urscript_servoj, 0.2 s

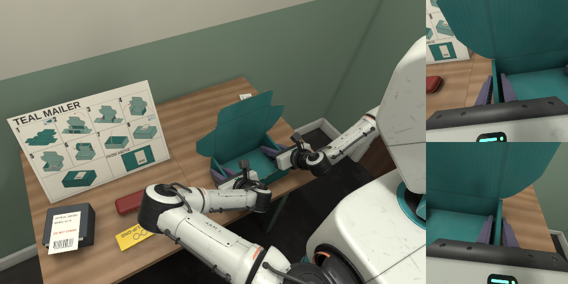R joints 79 28 -120 112 9 -74 113, 533 -92 27, 80 5 -60, 6 -100 0, 24. L joints 81 31 -123 119 8 -82 119, 515 135 38, 82 4 -57, 5 -100 0, 24. Torso joints 363. Base. Camera 44 428 890, 54 -31 -78, -45 -89 4
servoj([1.3851, 0.4800, -2.0924, 1.9627, 0.1594, -1.2890, 1.9647]) # right
rq_move(207) # right
servoj([1.4178, 0.5341, -2.1503, 2.0694, 0.1433, -1.4280, 2.0721]) # left
rq_move(207) # left
set_torso([0.363])
set_base([0.000, 0.000, 0.0000])

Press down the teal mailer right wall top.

servoj([1.3304, 0.4563, -2.1217, 1.9171, 0.0547, -1.3191, 2.0168]) # right
servoj([1.4214, 0.5350, -2.1476, 2.0665, 0.1503, -1.4222, 2.0681]) # left
set_torso([0.362])
set_base([0.000, 0.000, 0.0001])
